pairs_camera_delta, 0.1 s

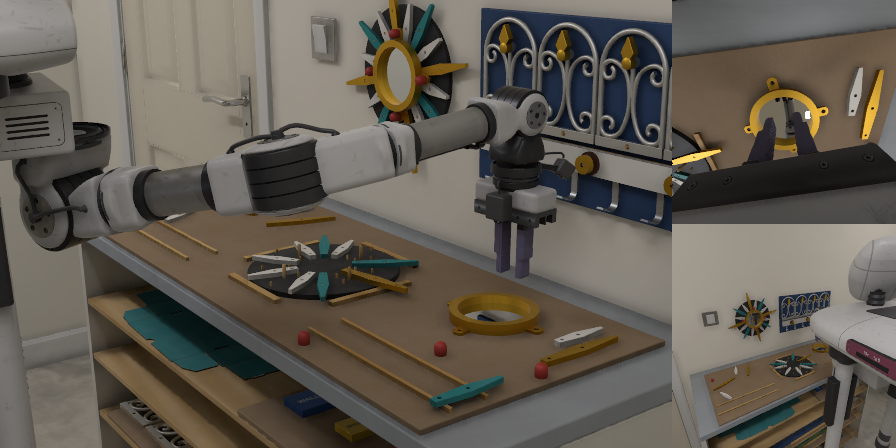R 253 60 1466, 2 96 29, 65 21 -73, 25. Base. Camera 569, -3 -96 -29

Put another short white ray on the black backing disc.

position x=+35 y=+17 z=-39 rotation rx=+0.3 ry=+4.0 rz=+0.7 | base forward=+0 left=+0 turn_left=+0.0
